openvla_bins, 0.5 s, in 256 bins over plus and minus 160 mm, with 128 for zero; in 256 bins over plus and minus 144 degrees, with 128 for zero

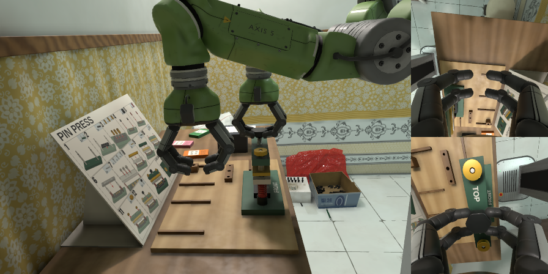R 136 0 781, 8 94 33, 97 1 -25, 21, tips 18 -21 129, 18 17 129, -18 15 128, -18 -18 129. L -12 60 550, 9 95 30, -99 6 9, 20, tips 18 18 131, 18 -18 130, -18 -18 130, -18 18 130. Base. Camera 420, -9 -95 -31

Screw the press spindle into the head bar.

128 128 128 133 182 146 13 128 128 128 128 128 128 128 128 128 128 128 128 128 128 128 128 128 128 41 128 128 128 128 128 128 128 128 128 128 128 128 128 128 128
